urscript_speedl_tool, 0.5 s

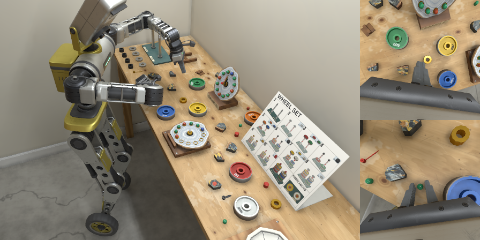R -115 1069 1353, 23 89 40, 86 0 -51, 25. L 38 916 1430, 29 96 -3, -11 0 -99, 0. Base. Camera 1088, 1 66 75, 100 -2 0

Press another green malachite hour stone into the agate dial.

speedl(in_tool([0.000, 0.000, 0.000, 0.00, 0.00, 0.00]), a=5) # right
rq_move(255) # right
speedl(in_tool([0.000, 0.000, 0.000, 0.00, 0.00, 0.00]), a=5) # left
rq_move(255) # left
set_base([0.000, 0.000, 0.000])
